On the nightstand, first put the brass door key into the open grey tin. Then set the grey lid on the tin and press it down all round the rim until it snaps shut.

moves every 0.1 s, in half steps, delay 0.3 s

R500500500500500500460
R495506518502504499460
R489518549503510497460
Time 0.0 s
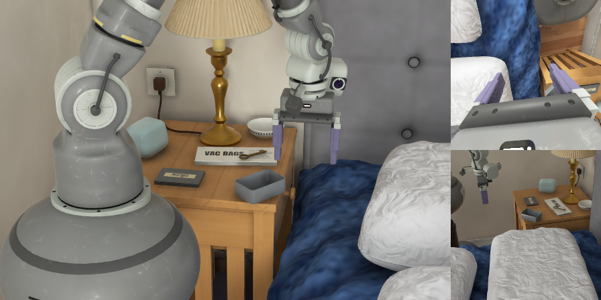C524 R540651575500600500402500519094e498525546

R479530585507518496460
R473542616509526493500
R467548634510530493500
R464552645510532493500
R465552647510532491500
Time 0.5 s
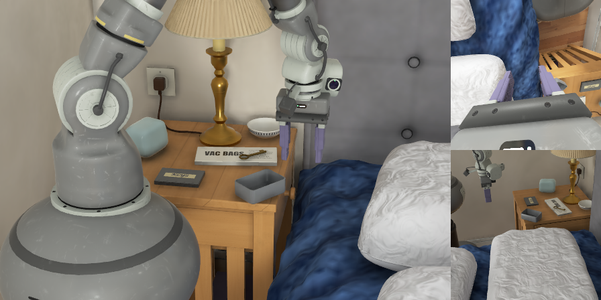C524 R538654582501600502403501525054e499526549

R463552648512532490500
R463552648512532490500
R463552648512532490500
R464552650512532490500
R464554650512532490500
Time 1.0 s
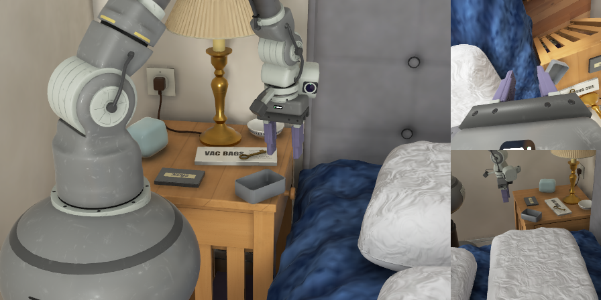C524 R533662606506600506409503542046e498533568

R464554650512532492500
R465554647512532492500
R465552647512532490500
R465552647512532490500
R465552647512532490500
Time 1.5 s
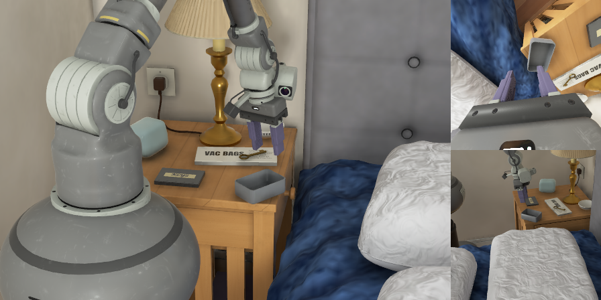C524 R525674636514598512422504562046e490544590

R465552647512530490500
R465552647512530490500
R465552647512532490500
R466548635512530492500
R471540616510526493500
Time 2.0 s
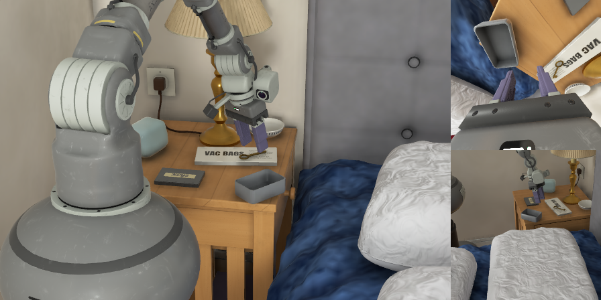C524 R519683663522596515436503577046e477560609

R479528585509518493500
R488516551
hold
hold
hold
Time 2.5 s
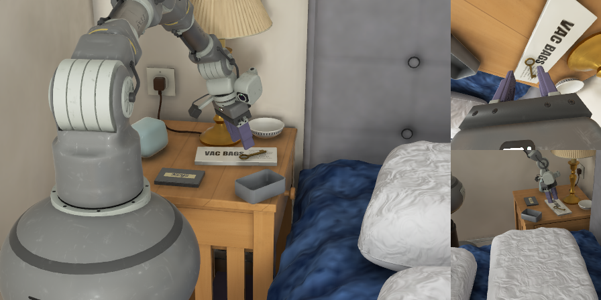C524 R513691686529594516450501587046e465580620

R500500500
hold
R504512501
R512530505
R517544508
R519546507
R516540506
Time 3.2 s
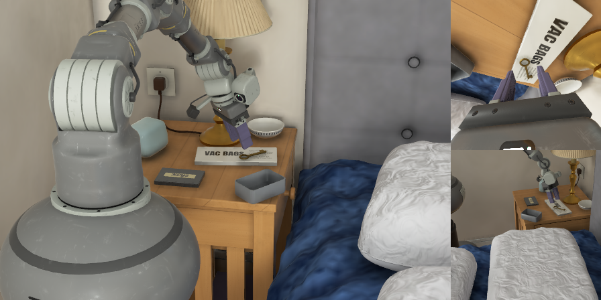C524 R512692688530594517451500587046e463583621

R512532505
R507522504
hold
R502506501
R500502500500498500460
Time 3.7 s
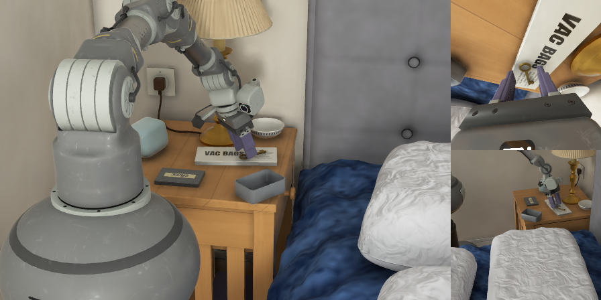C524 R515699689530594516451500587046e466592621

R500500500500498500460
R500500500500500500460
hold
R500498500500500500460
R500498500500500500475
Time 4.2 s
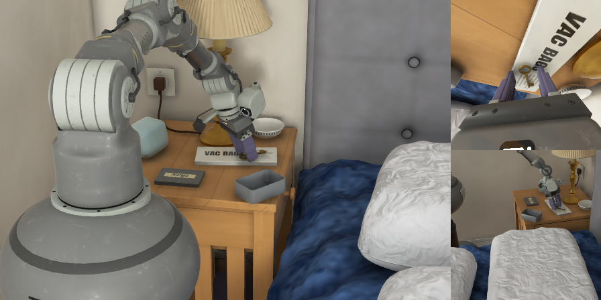C524 R516702689530594516451500587046e467594622

hold
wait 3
R495472497500498500500
R493446490500494500500
R493434460500492500500
R497442424500490500500
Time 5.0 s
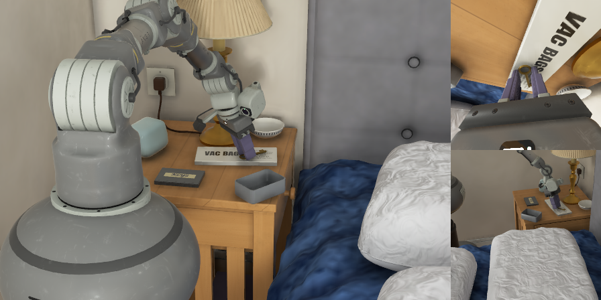C524 R516702689530594516451500587024e467594622

R502464391500490500500
R508480373500490500500
R511492362498490501500
R511498357498490501500
R511500357498490501500
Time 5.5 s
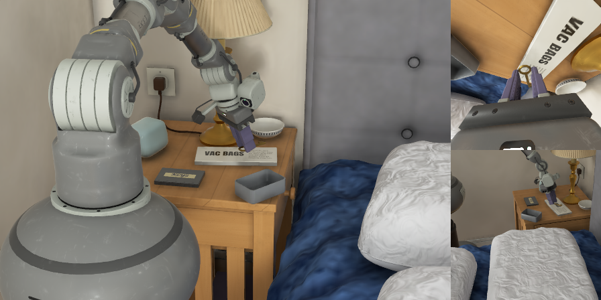C524 R515693683529594518448500585024e466579619

R512502359498492501500
R511502376498492501500
R507502400
R504500434
R502500464
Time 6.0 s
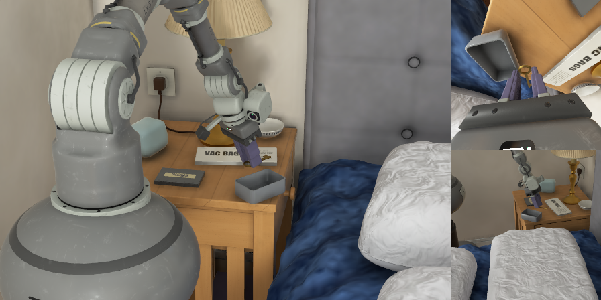C524 R518692656528594520442500581024e473564612

hold
hold
hold
hold
hold
